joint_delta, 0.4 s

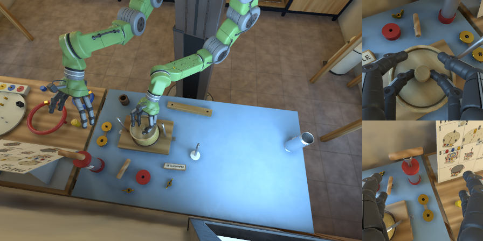R joints 2 -16 85 49 26 -87 114, 669 -217 302, 71 -2 -71, -2 -100 0, 126, tips 18 -74 147, 18 74 147, -18 74 147, -18 -74 147. L joints -30 -23 55 72 6 -73 130, 563 -20 140, 68 -15 -72, -21 -98 0, 47, tips 18 31 147, 18 -32 146, -18 -19 149, -18 19 149. Torso joints 823. Base. Camera 776 269 909, -37 -16 -91, -39 92 0

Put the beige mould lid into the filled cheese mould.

Rt500500500i500500500m500500500r500500500 L500500494497495510499501t500500500i500500500m500512496r500488496 B500500500
